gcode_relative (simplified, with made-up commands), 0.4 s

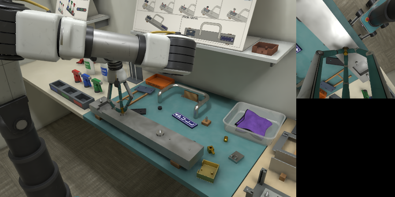R 401 -66 93, 0 0 -100, -32 95 0, 10, tips 0 -11 199, 10 6 199, -9 7 199. Base. Camera -146 -763 672, 61 59 -52, 66 -75 -8

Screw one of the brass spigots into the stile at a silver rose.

G91 G1 X0.2 Y0.5 Z0.2 A0.4 B-0.2 C-45.4 S0.0
M100 (index) 1.2 1.6 0.0
M100 (middle) -2.0 0.8 0.0
